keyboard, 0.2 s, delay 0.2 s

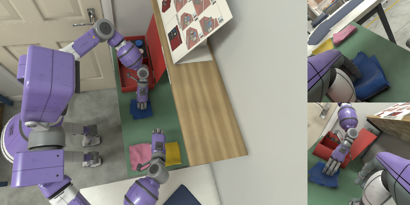R 105 941 171, 4 93 38, 9 -38 92, 29, tips 15 25 124, 21 69 125, 4 69 125, -13 69 122. L 28 1098 419, 0 100 -3, -6 3 100, 52, tips 15 -13 124, 21 -81 125, 4 -81 125, -12 -81 122. Base. Camera 1113, 10 93 36, 99 -11 0

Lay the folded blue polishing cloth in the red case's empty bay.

L> x9 thumb 0 -6 0 index 0 4 0 middle 0 5 0 ring 0 5 0
